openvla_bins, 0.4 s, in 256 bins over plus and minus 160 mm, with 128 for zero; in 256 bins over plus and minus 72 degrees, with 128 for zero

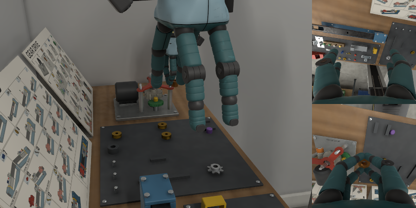R 58 -75 923, 2 92 39, 32 36 -87, 0, tips 19 -5 131, 19 7 132, -19 6 131, -19 -5 132. L 38 -13 361, 2 92 39, -31 -37 88, 112, tips 19 66 131, 19 -66 131, -19 -66 131, -19 66 131. Base. Camera 1286, -2 -92 -39

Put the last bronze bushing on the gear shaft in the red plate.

93 99 179 127 107 119 0 128 128 128 128 128 128 128 128 128 128 128 128 128 128 128 128 128 128 255 128 128 128 128 128 128 128 128 128 128 128 128 128 128 128
